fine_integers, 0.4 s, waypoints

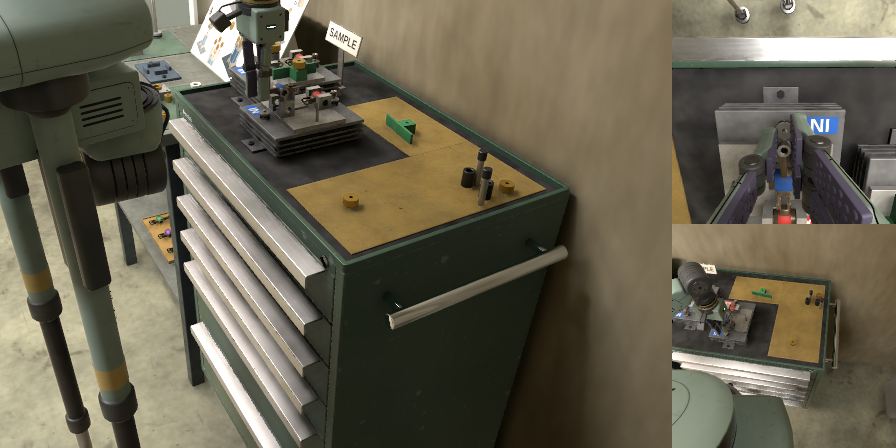R 517 46 107, 0 0 -100, 19 98 0, 10. Base. Camera -111 -817 545, 57 60 -56, 74 -67 5
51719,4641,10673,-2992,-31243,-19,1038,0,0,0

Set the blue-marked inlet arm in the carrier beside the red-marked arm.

51835,4642,10243,-2964,-31250,-24,36,-8,3,0
